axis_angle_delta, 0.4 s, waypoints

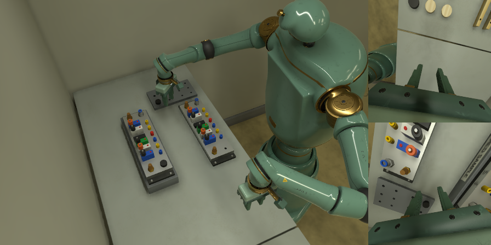R 553 -258 911, 0 0 -100, 71 71 0, 40. L 424 367 982, 0 0 -100, 99 11 0, 36. Camera 722 759 1920, -15 -64 -75, -96 28 -5

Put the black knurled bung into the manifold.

right position: 2.2 -5.2 -0.4; rotation: 0.00 -0.02 1.00 26.1
left position: 0.0 0.0 0.0
